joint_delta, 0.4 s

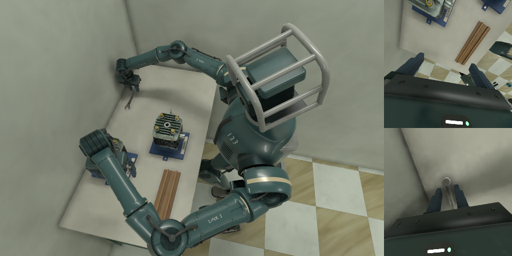R joints 93 41 -126 45 -75 72 107, 565 -488 21, -6 -20 -98, -97 26 0, 30. L joints 106 28 -85 79 -78 104 -37, 510 132 277, 1 0 -100, -100 1 -1, 110. Torso joints 352. Base. Camera 271 432 1016, -3 -54 -84, -100 3 1

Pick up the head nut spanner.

R490497502493501494498500 B500500500
